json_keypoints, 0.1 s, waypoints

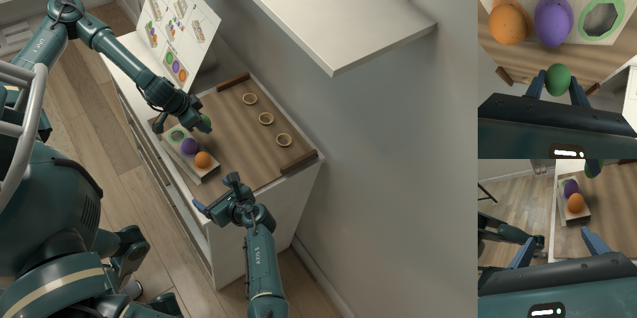R 401 -43 104, -13 82 -56, 99 16 1, 88. L 493 168 109, 50 -5 -86, 9 100 -1, 45. Base. Camera 205 -461 984, 30 45 -84, 85 -52 2
{"right": {"points": [416.9, -140.9, 171.6, 347.5, -51.7, 104.0, 454.4, -33.9, 104.7]}, "left": {"points": [432.8, 174.5, 212.2, 496.1, 200.4, 108.3, 490.4, 135.6, 109.1]}, "base": [0.0, 0.0, 0.000]}

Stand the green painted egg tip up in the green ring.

{"right": {"points": [417.2, -140.5, 171.6, 347.8, -51.6, 103.6, 454.6, -33.6, 104.5]}, "left": {"points": [373.2, 209.8, 210.7, 435.2, 234.2, 106.2, 430.1, 172.0, 107.2]}, "base": [0.4, -0.5, -0.001]}
